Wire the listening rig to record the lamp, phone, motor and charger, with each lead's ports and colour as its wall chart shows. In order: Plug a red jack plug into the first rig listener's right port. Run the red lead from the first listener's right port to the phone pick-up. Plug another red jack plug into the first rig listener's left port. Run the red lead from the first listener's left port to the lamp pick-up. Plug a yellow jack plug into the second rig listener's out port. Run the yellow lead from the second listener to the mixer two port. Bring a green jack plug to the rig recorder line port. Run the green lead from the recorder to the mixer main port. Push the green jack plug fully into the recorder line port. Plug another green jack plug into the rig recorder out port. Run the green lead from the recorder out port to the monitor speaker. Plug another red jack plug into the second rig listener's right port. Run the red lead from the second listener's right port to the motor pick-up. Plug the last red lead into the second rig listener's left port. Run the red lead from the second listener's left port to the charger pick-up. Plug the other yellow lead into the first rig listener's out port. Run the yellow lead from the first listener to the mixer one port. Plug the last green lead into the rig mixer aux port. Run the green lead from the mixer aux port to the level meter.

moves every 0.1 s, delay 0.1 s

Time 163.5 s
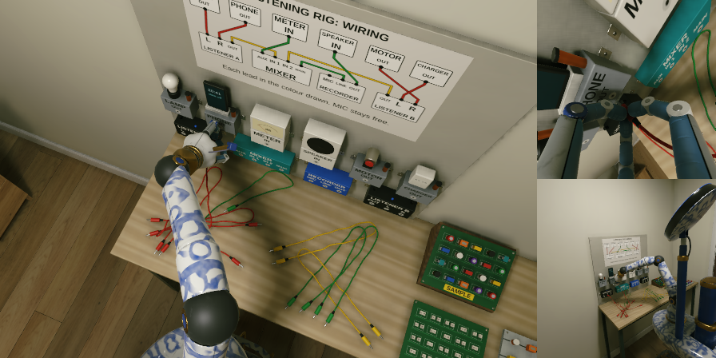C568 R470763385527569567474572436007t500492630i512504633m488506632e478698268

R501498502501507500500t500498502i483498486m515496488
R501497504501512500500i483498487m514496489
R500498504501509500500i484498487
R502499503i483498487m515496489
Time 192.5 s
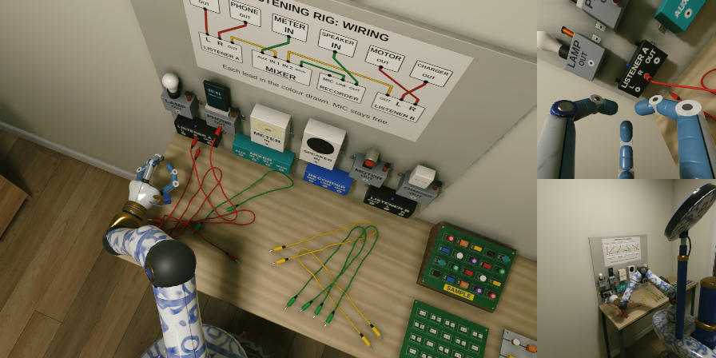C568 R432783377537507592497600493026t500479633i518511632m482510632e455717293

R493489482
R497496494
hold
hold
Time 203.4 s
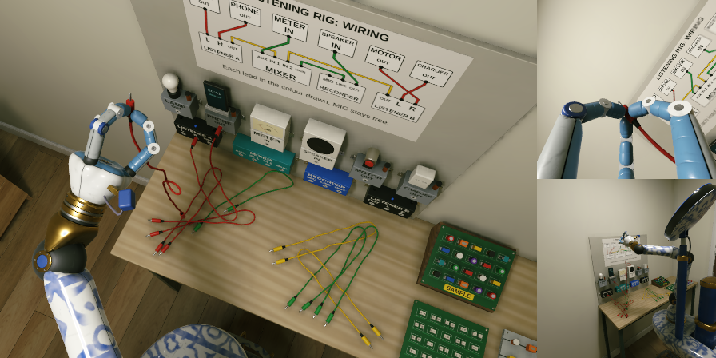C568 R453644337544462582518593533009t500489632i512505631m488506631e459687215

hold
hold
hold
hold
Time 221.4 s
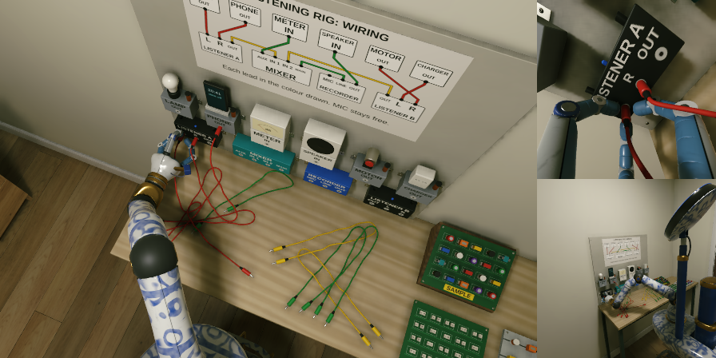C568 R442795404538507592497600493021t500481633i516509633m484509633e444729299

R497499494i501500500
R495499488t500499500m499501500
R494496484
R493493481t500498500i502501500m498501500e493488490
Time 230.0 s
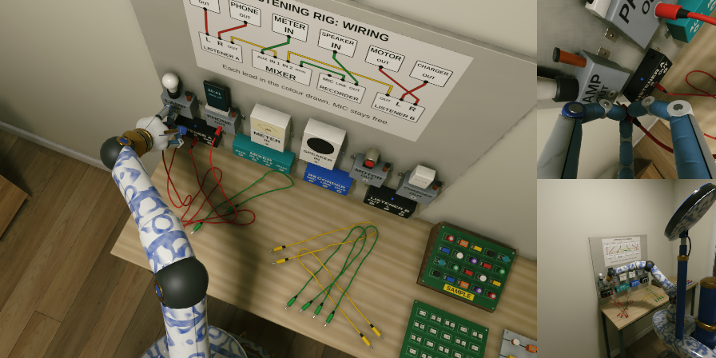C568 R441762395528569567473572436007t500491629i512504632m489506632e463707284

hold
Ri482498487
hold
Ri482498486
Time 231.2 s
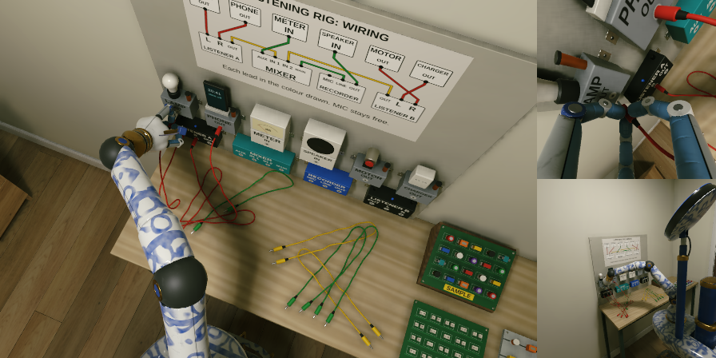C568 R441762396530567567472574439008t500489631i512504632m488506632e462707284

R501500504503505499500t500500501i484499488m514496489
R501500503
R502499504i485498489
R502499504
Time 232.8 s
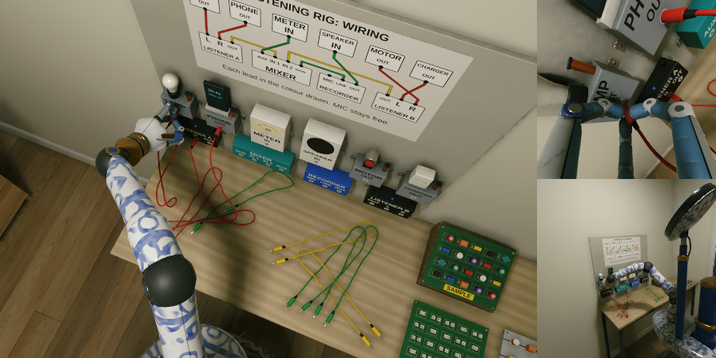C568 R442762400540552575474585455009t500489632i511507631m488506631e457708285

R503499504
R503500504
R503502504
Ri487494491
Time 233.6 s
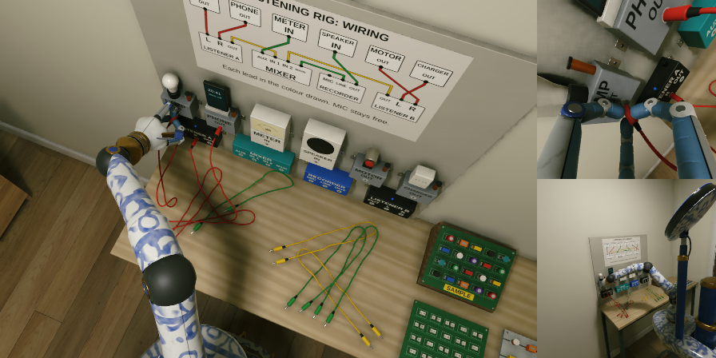C568 R442762401540552576474585455010t500489631i511508631m489507631e457709285

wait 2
Ri487493491m514497491
hold
R503500503500498500500
R503499501500493499500t500501500
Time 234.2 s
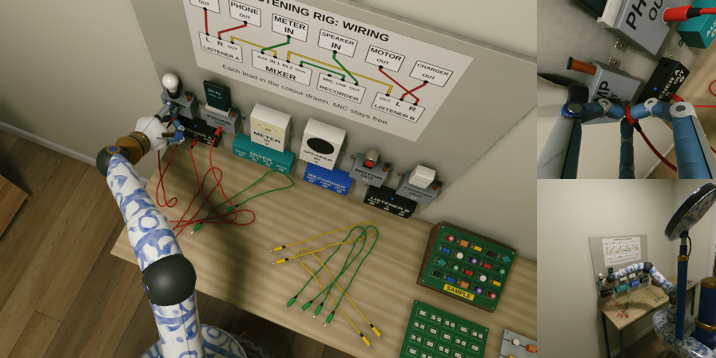C568 R442762401539552576474585455010t500489631i511508631m489507630e457709285

R503499501499491499500
R504500503
R503501506
R502500507i487493491
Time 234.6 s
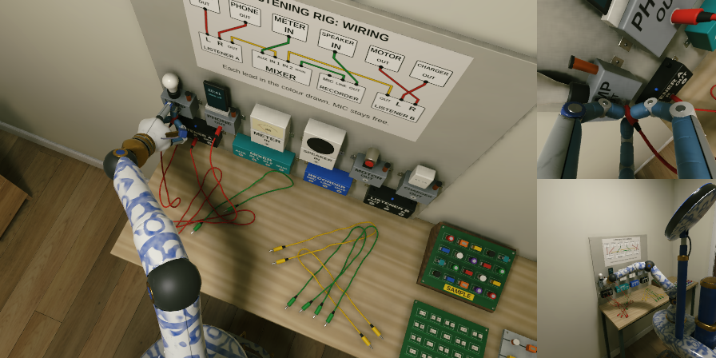C568 R443762400533553578479585452010t500489631i512508631m489507630e460706283

R502499506
R503498505m514497492
R504498504
R506499503
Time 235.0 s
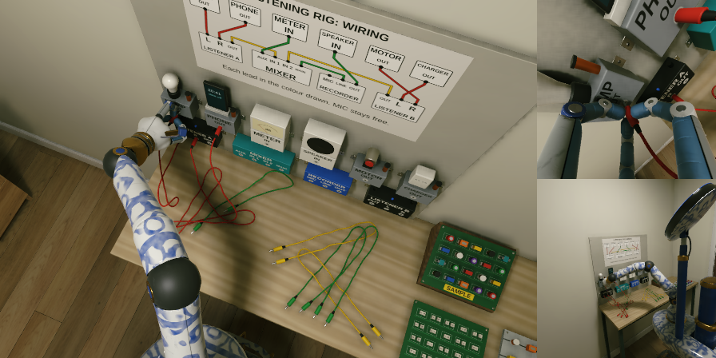C568 R443761401533553578479585452009t500490631i512508631m490507630e460707283

Ri487492491
R503501504
R502502505m513497493
Rm512497493
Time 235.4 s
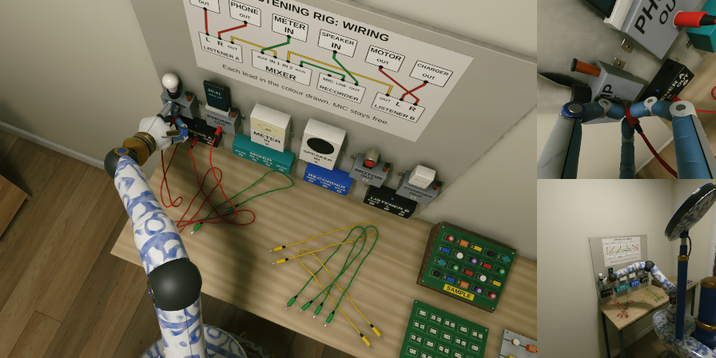C568 R443761401533553578479585452009t500489631i513507631m490508630e460706283

R502501505
hold
Rt500501500
hold
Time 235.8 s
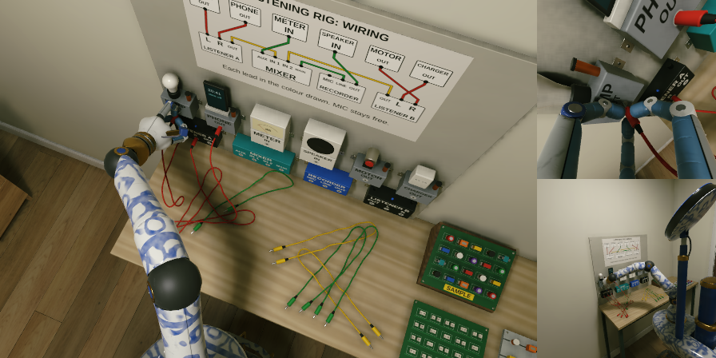C568 R443761401533553578479585452009t500489631i513507631m490508629e460707283

Rm511497494
hold
R502501503i486494490
R500500499
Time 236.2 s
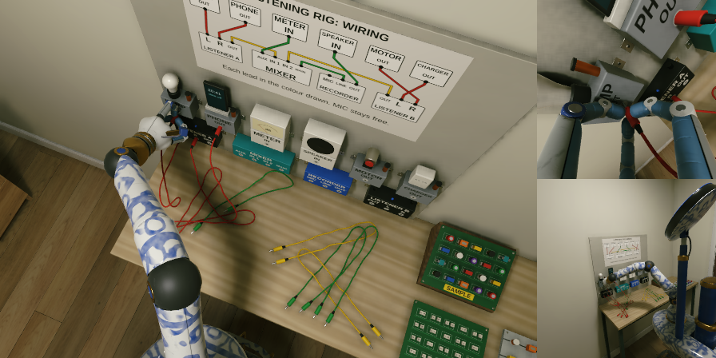C568 R443761401533553578479585452009t500489631i513507631m490508630e460707283

R498499494
R496500489t500502499i485494490
R495499489
R497499494i485495490m510497494
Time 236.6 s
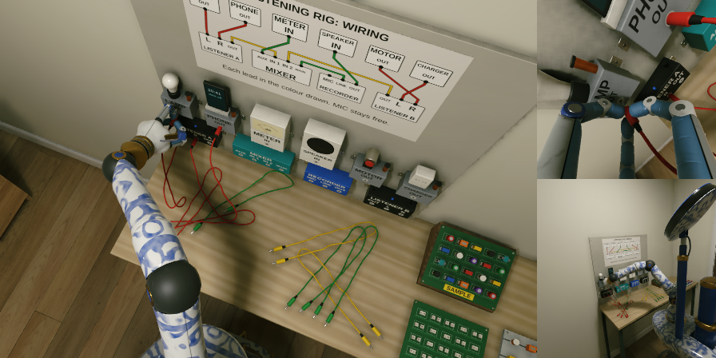C568 R442761398533552579479585452009t500489632i513505631m490507630e460705281

Rt500502498
hold
Rt500503498
Ri485496489
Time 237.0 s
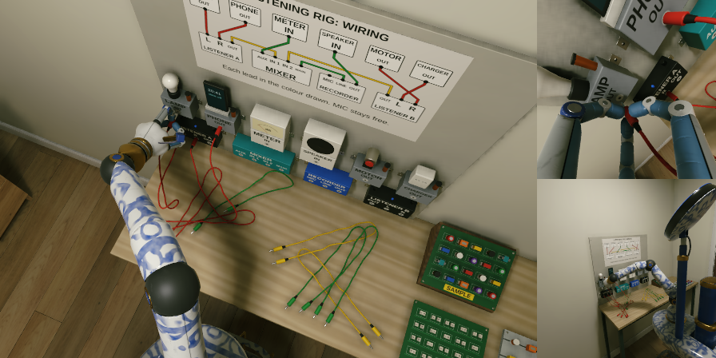C568 R442761397533553578479585452008t500489631i512505631m490507630e460704280

R497500491499499500500m511497495
R492501478498497500500
R487507468496496501500
R486518464493495501500
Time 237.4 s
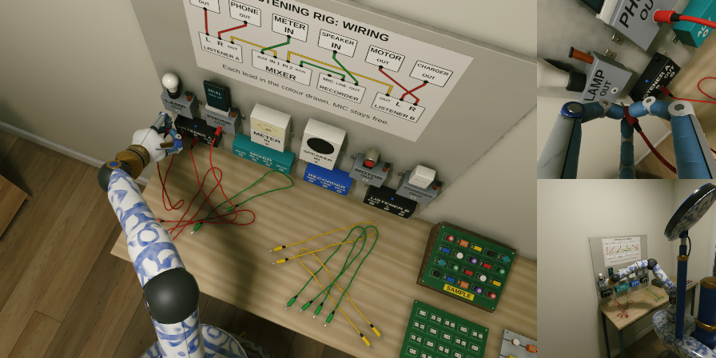C568 R439762391531554578480584450008t500489631i512505631m490507630e460702277

R487532469491495502500i484496488
R490542478489497504500m510497494
R494548486488500505500
R496551491488502505500
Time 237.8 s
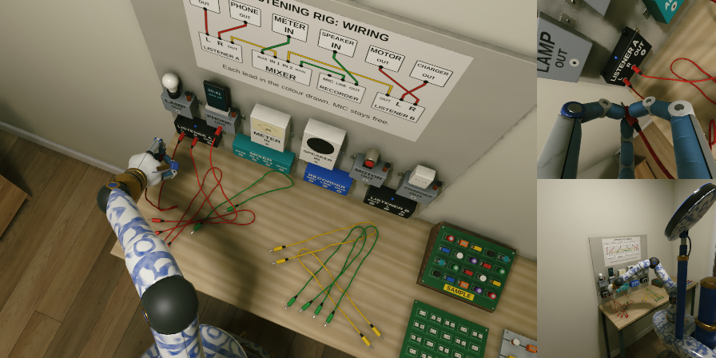C568 R434777379524565572480576438008t500489631i512505631m490507631e460699273

R497551493489503505500
R497551495490503505500e504520525
R497548496491502504500m510497494
R498543496492502503500
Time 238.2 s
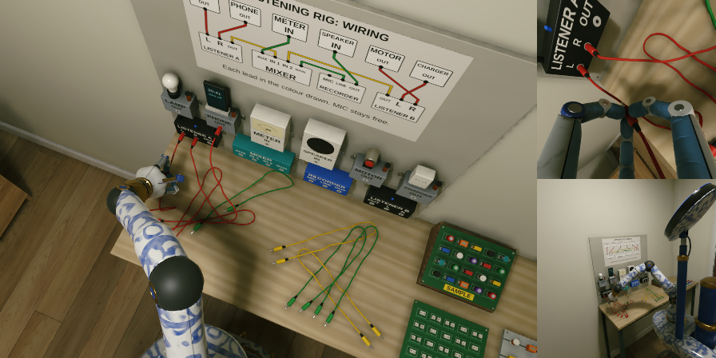C568 R432800375522577560472563428008t500489631i512505631m490507630e461706283

R499535497493502502500
R499528498495501501500t500506496i487494492m511493493
R501521503497501501500
R504515510
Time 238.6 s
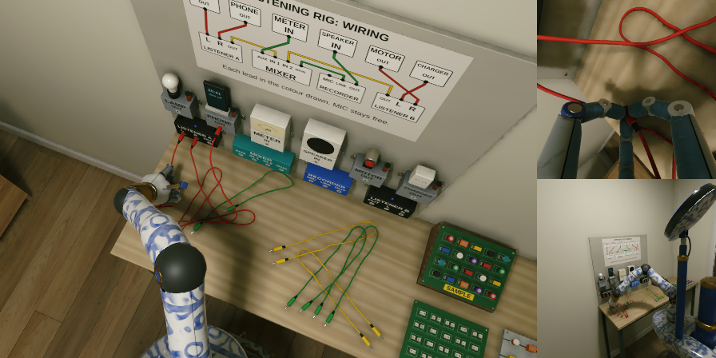C568 R432815374521583552469556423007t500490631i512504632m489505631e461714291

R506511512t500506496i486495491m512494492
R505507510
R502503506
R501501503
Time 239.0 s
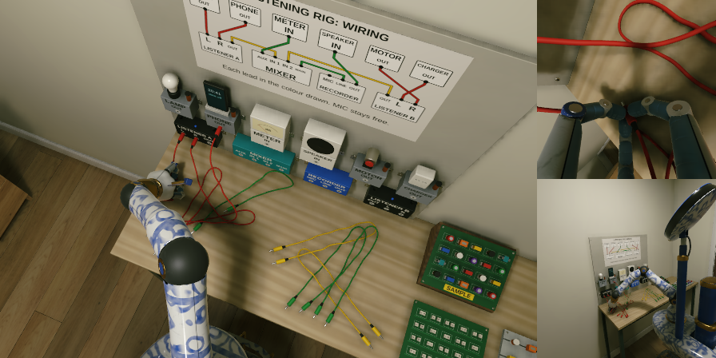C568 R434819379521583551468555423007t500490630i512504633m489505631e461719295

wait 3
Rt500506497m512495492
Rt500501499i492498494m507498496
Rt500493501i501503498m498503499
Rt500489503i506506500m493506501
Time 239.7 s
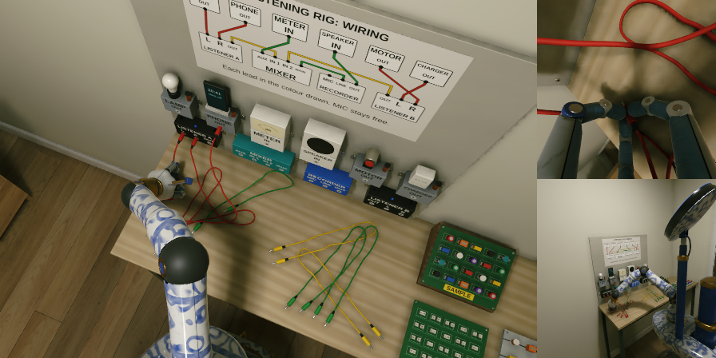C568 R434819379521583551468556423007t500490630i512504633m489505631e461719295

Rt500489503i507507501m492506502
Rt500494501i506506501m493506502
Rt500498500i502502500m495505501
Rm496504501
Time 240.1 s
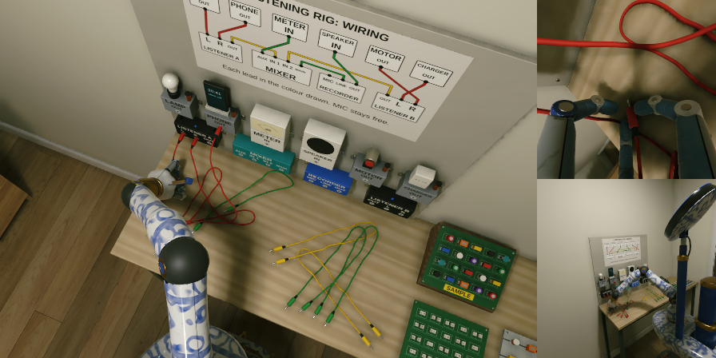C568 R434819379521583551468556423025t500479633i518511633m482509632e461719295

hold
hold
Rm499502501
Rm500502501
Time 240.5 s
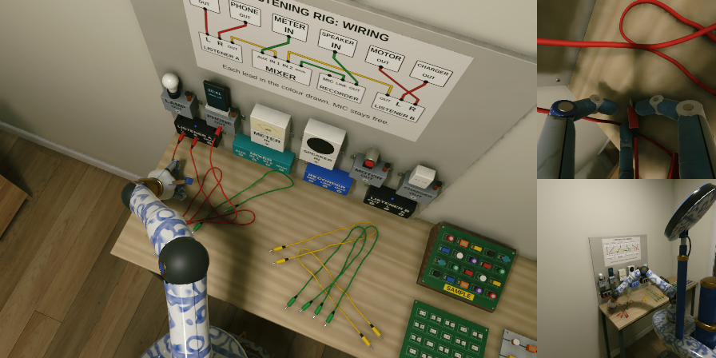C568 R434819379521583551468556423028t500478633i518511632m480511632e461719295

Rm500502502
Rm501502502
hold
R500499500m501502501
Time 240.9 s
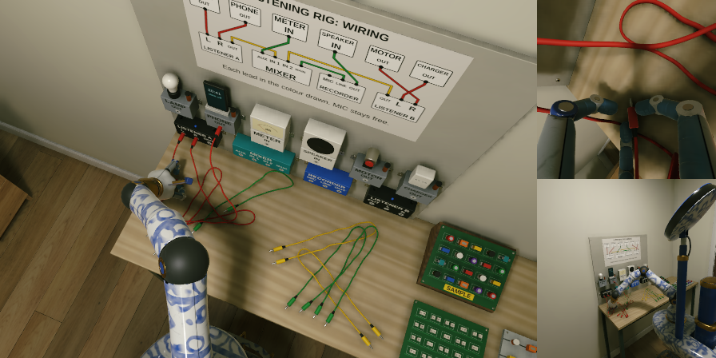C568 R434819379521583551468556423028t500478633i518511632m480511633e461719295

R500494500
R500486500
R500474500m500501500
R500469500m500499499
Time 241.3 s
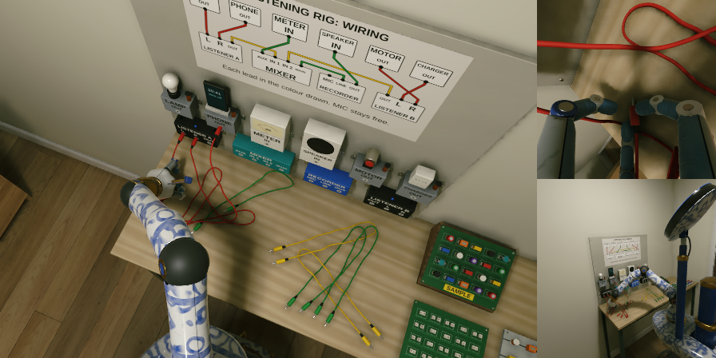C568 R434817379521583551468556423028t500478633i518511632m482512634e462718294

R500480500m500498499
hold
hold
hold
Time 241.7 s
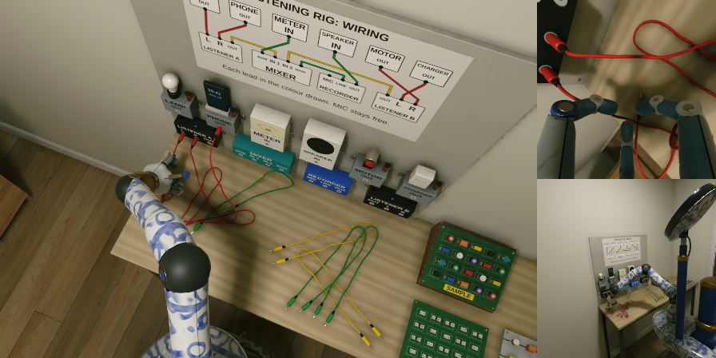C568 R434808379521583551468555423027t500478633i518511632m481511633e463714291

R492498495500510500500
R485497492500521500500
R483500492500527500500
R487504494500528500500
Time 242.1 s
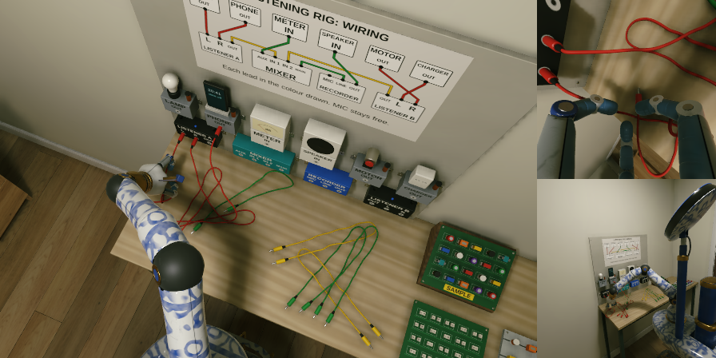C568 R431807377528583548457556429027t500478633i518511632m481511633e458716292

R492510497500526499500
R495514499500522499500
R498510500500513499500
hold
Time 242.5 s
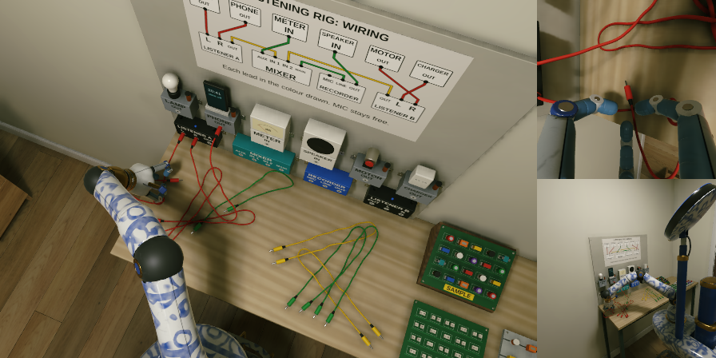C568 R427811375545583533433556451027t500478633i518511632m481511633e447725298

R500501500500501500500i500500501
R500500500
hold
hold
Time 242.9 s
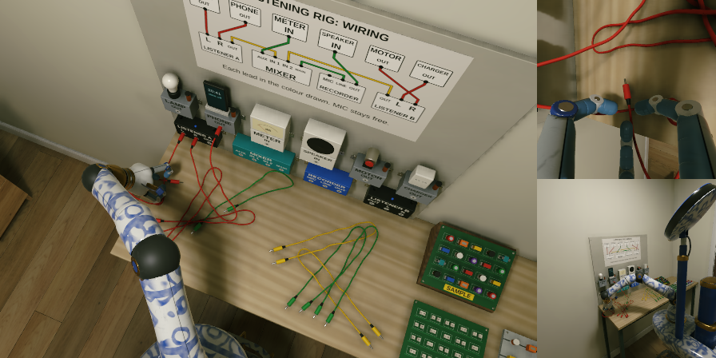C568 R427812375547583531431556453027t500478633i518510633m481511633e445727298

hold
R506501502500513500500
R511501503500525500500
R512503504500530500500
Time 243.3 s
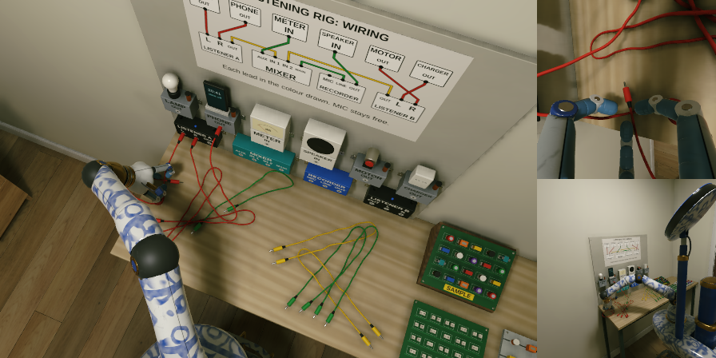C568 R429812376550583525426556463027t500478633i518510633m481511633e444729299

R512504504500530500500
R512507504500526500500i500500499
R510510502500520500500
R507512501501511500500
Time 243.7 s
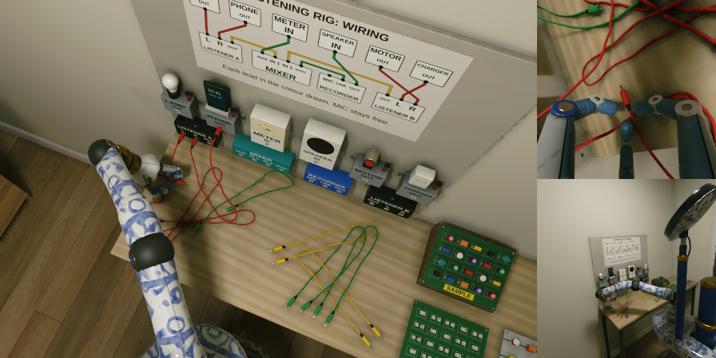C568 R434814377555583503417555496026t500478633i518510633m482511633e439745305

R502512501
R501507500
Ri501500501
R500500500500500500500
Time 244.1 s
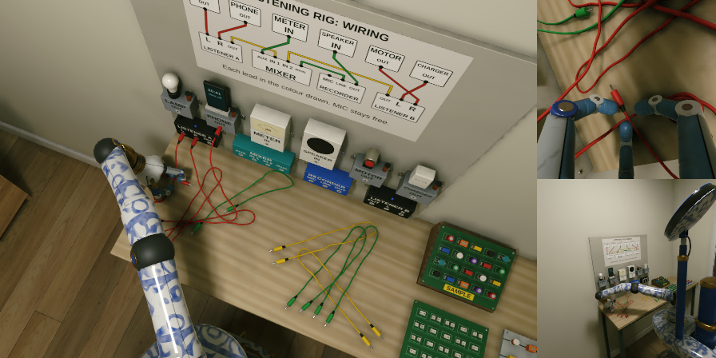C568 R435818377556583500417556501026t500478633i518510632m482510632e438750306

Ri501501501
hold
hold
Rm500501501
hold
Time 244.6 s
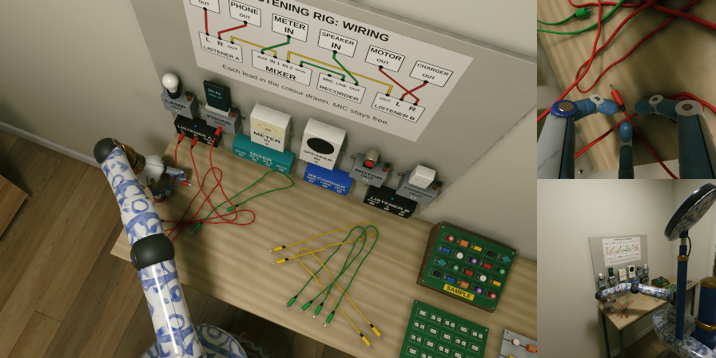C568 R435818377556583500417556501026t500478633i518511633m482510632e438751306

R500497500
R500492500
R500482500
R501469500
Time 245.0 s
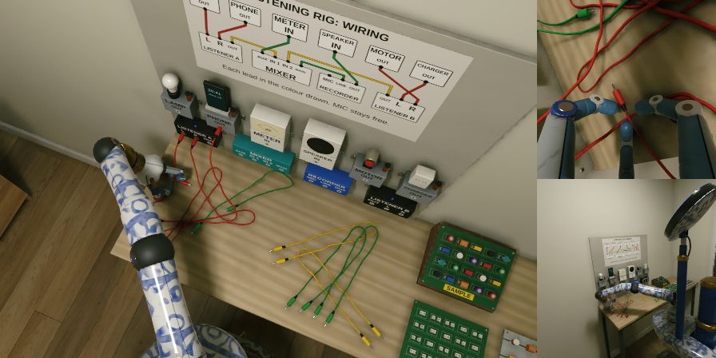C568 R435817377556583500417556501026t500478633i518511633m482511633e438750306

R501472499
R500488499
hold
hold
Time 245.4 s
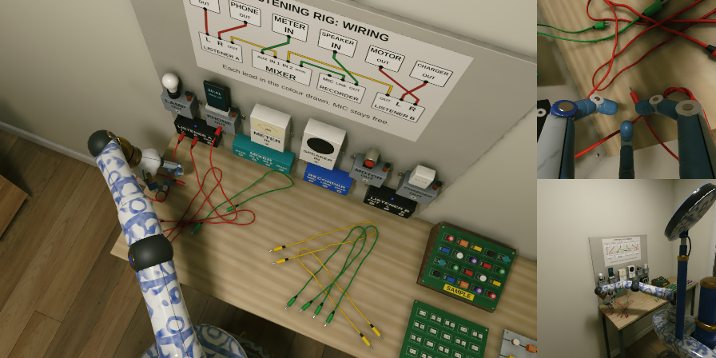C568 R435807377555583500417555501027t500478633i519511633m482511633e438746305

hold
R501500500 B500501500
R503500499 B500503500
R505499498 B500505500
